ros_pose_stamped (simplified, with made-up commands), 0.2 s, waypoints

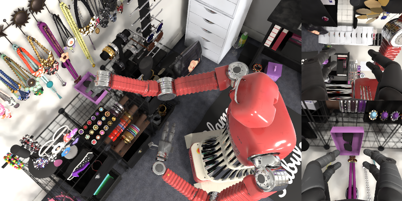R 793 -350 911, 37 -37 -85, 67 74 -3, 58, tips 18 -36 146, 18 37 147, -18 37 146, -18 -37 146. L 422 -115 744, -42 -91 -1, 0 -1 100, 79, tips 18 48 147, 18 -48 147, -18 -48 147, -18 48 146. Camera 511 324 2089, 0 -42 -91, -99 13 -6
right_pose: {position: {x: 0.7932, y: -0.3495, z: 0.9109}, orientation: {x: 0.342, y: 0.899, z: -0.110, w: 0.249}}
right_gripper: {position: 0.0577}
right_thumb: {thumb_x: 0.0184, thumb_y: -0.0364, thumb_z: 0.1463}
right_index: {index_x: 0.0184, index_y: 0.0373, index_z: 0.1468}
right_middle: {middle_x: -0.0184, middle_y: 0.0372, middle_z: 0.1465}
right_ring: {ring_x: -0.0184, ring_y: -0.0372, ring_z: 0.1462}
left_pose: {position: {x: 0.4218, y: -0.1148, z: 0.7445}, orientation: {x: 0.694, y: -0.151, z: -0.152, w: 0.687}}
left_gripper: {position: 0.0794}
left_thumb: {thumb_x: 0.0182, thumb_y: 0.0478, thumb_z: 0.1465}
left_index: {index_x: 0.0184, index_y: -0.0476, index_z: 0.1466}
left_middle: {middle_x: -0.0184, middle_y: -0.0479, middle_z: 0.1466}
left_ring: {ring_x: -0.0184, ring_y: 0.0479, ring_z: 0.1463}

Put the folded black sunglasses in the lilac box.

right_pose: {position: {x: 0.7916, y: -0.3458, z: 0.9185}, orientation: {x: 0.343, y: 0.899, z: -0.109, w: 0.249}}
right_gripper: {position: 0.0582}
right_thumb: {thumb_x: 0.0184, thumb_y: -0.0366, thumb_z: 0.1463}
right_index: {index_x: 0.0184, index_y: 0.0382, index_z: 0.1468}
right_middle: {middle_x: -0.0184, middle_y: 0.0373, middle_z: 0.1465}
right_ring: {ring_x: -0.0184, ring_y: -0.0369, ring_z: 0.1462}
left_pose: {position: {x: 0.4218, y: -0.1155, z: 0.7454}, orientation: {x: 0.692, y: -0.149, z: -0.146, w: 0.691}}
left_gripper: {position: 0.0801}
left_thumb: {thumb_x: 0.0182, thumb_y: 0.0474, thumb_z: 0.1465}
left_index: {index_x: 0.0184, index_y: -0.0474, index_z: 0.1465}
left_middle: {middle_x: -0.0184, middle_y: -0.0483, middle_z: 0.1466}
left_ring: {ring_x: -0.0184, ring_y: 0.0482, ring_z: 0.1463}
